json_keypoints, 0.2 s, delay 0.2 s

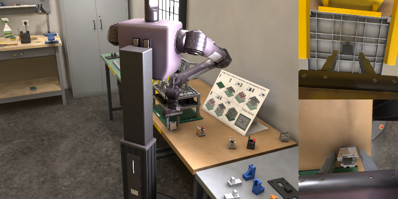R 178 -66 34, 0 0 -100, -75 67 0, 57. L 725 220 186, 66 -57 -49, 65 76 0, 50. Base. Camera -1256 -723 906, 79 45 -41, 49 -87 -2
{"right": {"points": [178.6, -65.8, 153.6, 206.7, -91.7, 33.5, 149.3, -40.5, 33.7]}, "left": {"points": [645.2, 288.4, 244.3, 747.4, 246.5, 185.9, 701.9, 193.7, 185.7]}, "base": [0.0, 0.0, 0.000]}

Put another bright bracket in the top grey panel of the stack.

{"right": {"points": [178.7, -65.6, 142.3, 207.0, -91.1, 22.2, 149.7, -39.9, 22.4]}, "left": {"points": [645.1, 288.4, 244.0, 747.3, 246.5, 185.6, 701.7, 193.7, 185.5]}, "base": [0.1, 0.1, 0.000]}
